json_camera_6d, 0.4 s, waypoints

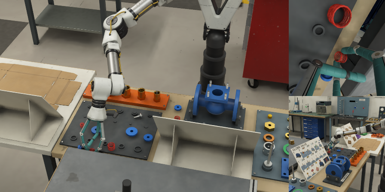R -228 240 1944, -14 96 23, -30 18 -94, 47, tips 0 54 154, 16 8 200, -16 8 200. Base. Camera 1445, -2 -76 -65
{"arm": {"position": [-0.228, 0.240, 1.944], "rotation": [0.944, 0.204, -0.259, -0.296, 0.180, -0.938], "gripper": 0.047, "thumb": [0.000, 0.054, 0.154], "index": [0.016, 0.008, 0.200], "middle": [-0.016, 0.008, 0.200]}, "base": [0.000, 0.000, 0.000]}

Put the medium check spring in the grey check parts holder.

{"arm": {"position": [-0.226, 0.229, 1.938], "rotation": [0.949, 0.194, -0.250, -0.285, 0.185, -0.941], "gripper": 0.032, "thumb": [0.000, 0.053, 0.154], "index": [0.008, 0.007, 0.197], "middle": [-0.007, 0.007, 0.197]}, "base": [0.000, 0.000, 0.000]}
